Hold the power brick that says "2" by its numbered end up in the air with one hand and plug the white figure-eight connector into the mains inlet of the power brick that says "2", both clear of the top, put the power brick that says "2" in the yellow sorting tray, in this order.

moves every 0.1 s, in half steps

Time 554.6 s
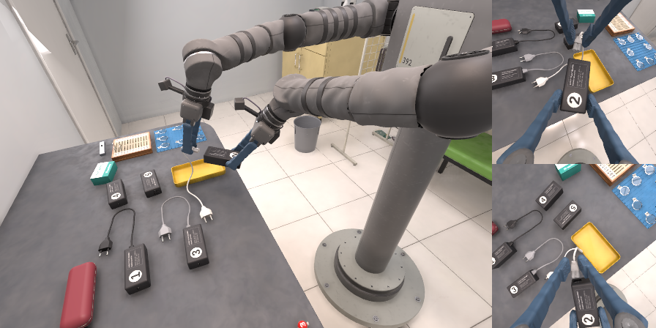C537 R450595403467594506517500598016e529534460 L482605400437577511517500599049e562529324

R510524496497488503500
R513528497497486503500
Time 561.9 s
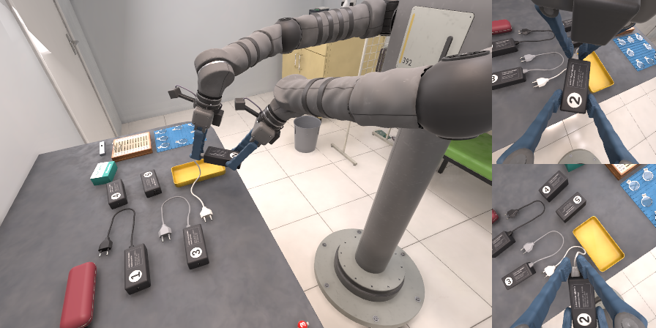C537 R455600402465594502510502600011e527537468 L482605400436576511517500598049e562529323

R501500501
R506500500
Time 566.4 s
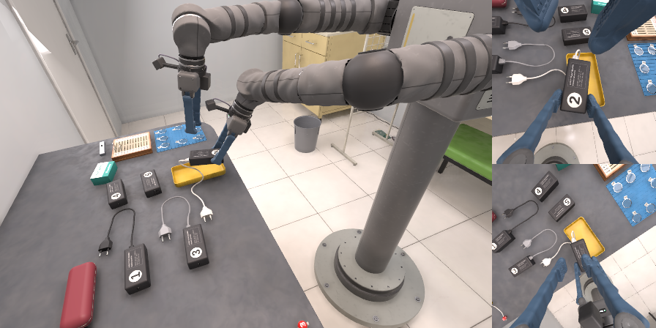C537 R455582412482598501510501599032e528524468 L465615419448585494488499599049e551535358

L451540562500472494500
L465534545500480497500
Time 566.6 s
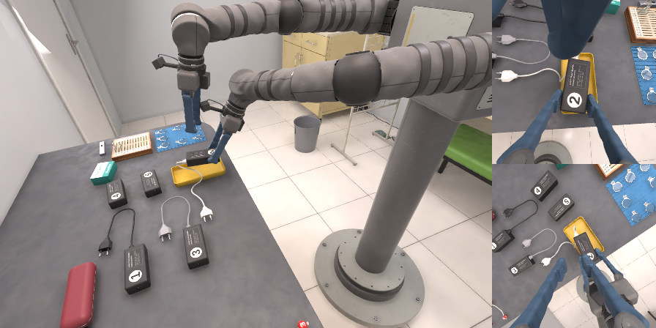C537 R455582412483598501510501599032e528523468 L461618424450586490480500598049e550539371

L475528533499486499500
L483518520
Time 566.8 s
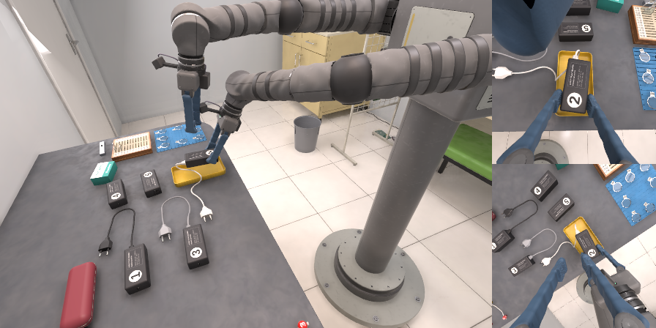C537 R455582412483598501510501599032e528523468 L459620426451586489477500597049e551542379

L491510511499496501500
hold
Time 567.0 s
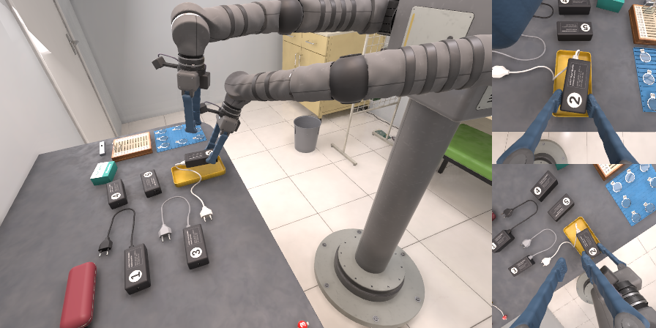C537 R455582412483598501510501599032e528523468 L458621428451586487476500597049e552543383

hold
L500500500
hold
L501502501
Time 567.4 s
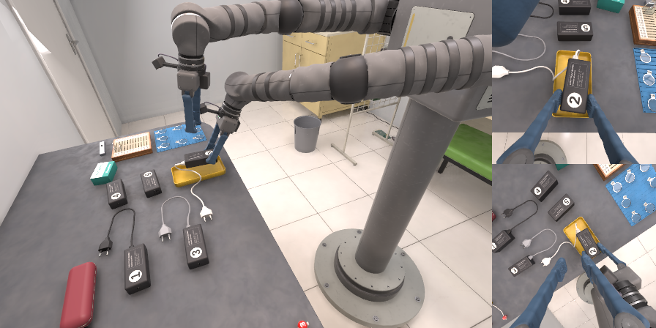C537 R455582412482598501510501599032e528523468 L458621428451586487475500597049e552544383

L504512502500506500500
L505526503500512500500
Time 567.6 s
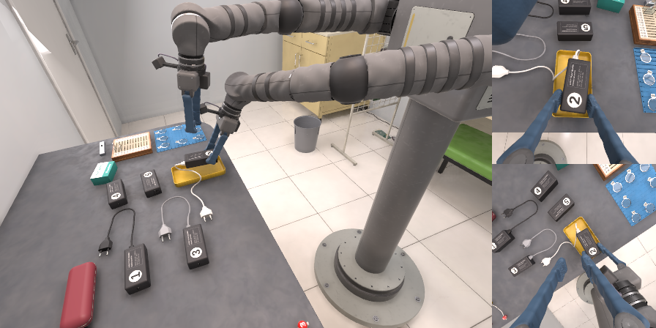C537 R455582412482598501510501599032e528523468 L458621428451586488476500597049e552544383

L505540503
L503546500
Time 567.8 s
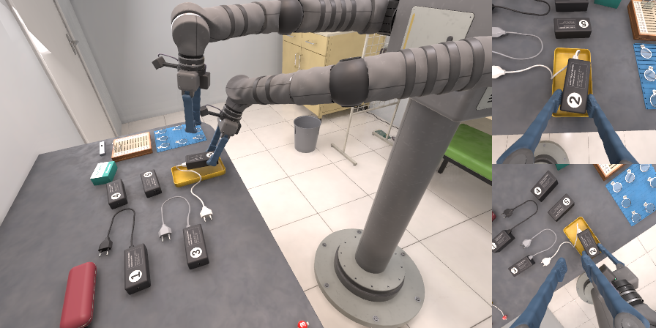C537 R455582412482598501510501599032e528523468 L459624428451586489479500598049e552545382

L501544501
L501538501
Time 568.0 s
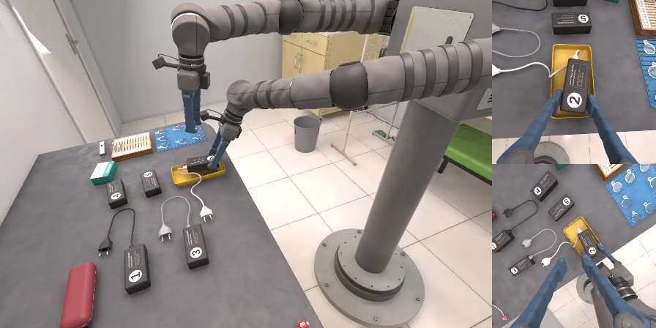C537 R455582412482598501510501599032e528523468 L459628428451586490481500598049e552548383

L500524500
L500514500500500500510
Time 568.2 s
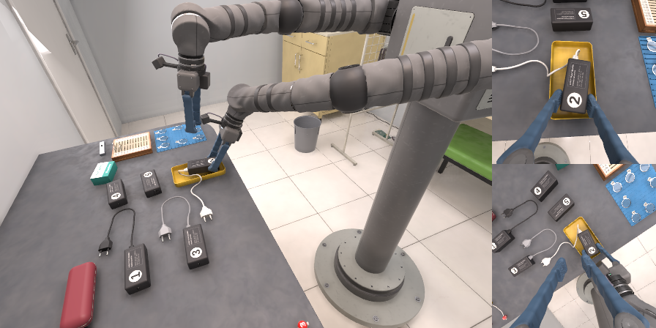C537 R455582412482598501510501599032e528523468 L459630428450586490481500598049e553549384

L501506499501500499509
hold
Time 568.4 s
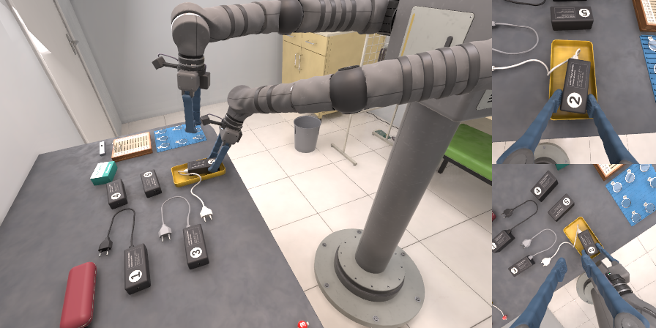C537 R455582412482598501510501599032e528523468 L459631428450586490481500598049e553550384

hold
L500500500500500500500
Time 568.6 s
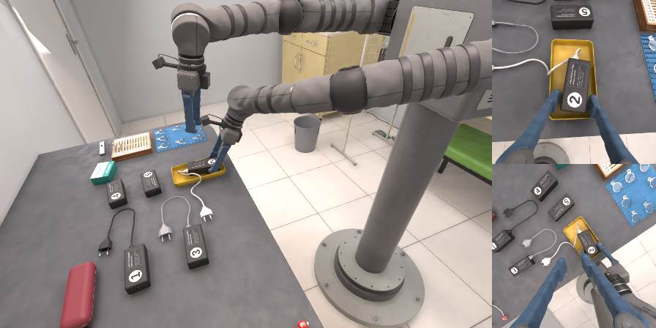C537 R455582412482598501510501599032e528523468 L459631428451587490481500598059e553550383

hold
hold
hold
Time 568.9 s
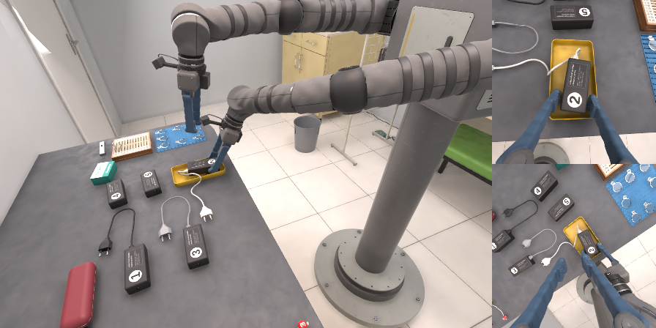C537 R455582412482598501510501599032e528523468 L459631428451586490481500598058e553550384

L503486500
L507470502
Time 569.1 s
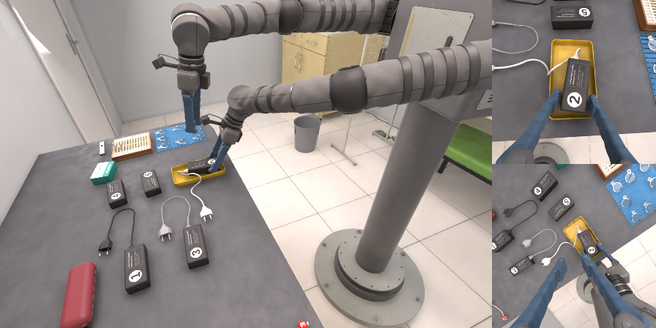C537 R455582412482598501510501599032e528523468 L459630428451586490481500598058e553550383

L510450502
L513438502
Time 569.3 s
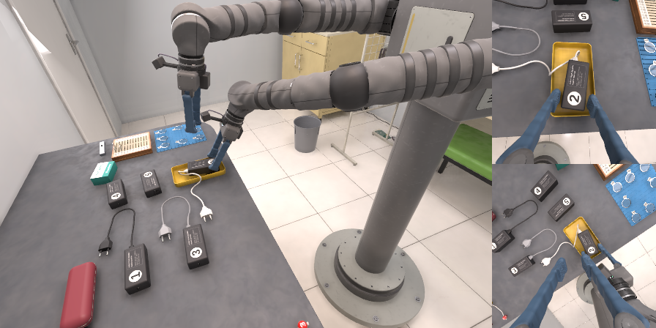C537 R455582412482598501510501599032e528523468 L460626428450586490481500598058e552547381

L517422504e489448464
L524412506
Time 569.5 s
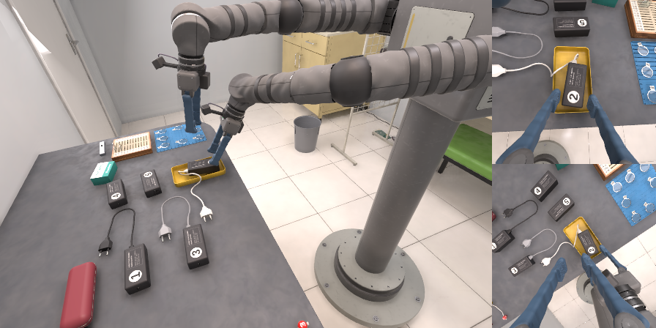C537 R455582412482598501510501599032e528523468 L461621428450586490481500598058e551543379

L525410504
L525416504
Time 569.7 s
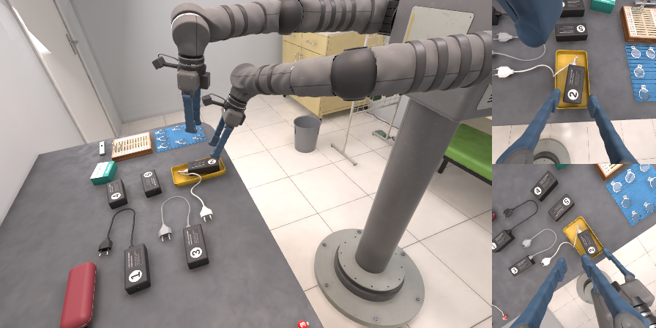C537 R455582412482598501510501599032e528523468 L463613429450586490481500598058e550538376

L518442502
hold
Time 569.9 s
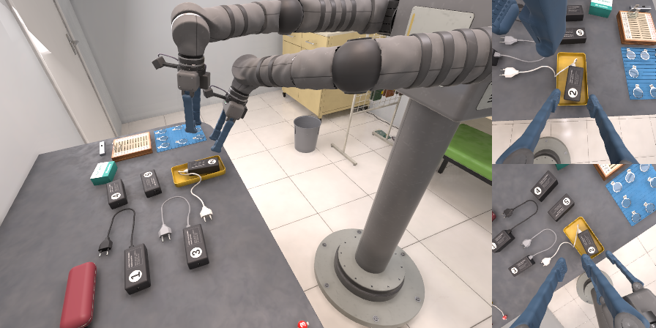C537 R455582412482598501510501599032e528523468 L465609429450586490481500598058e550534374

L506488500
hold
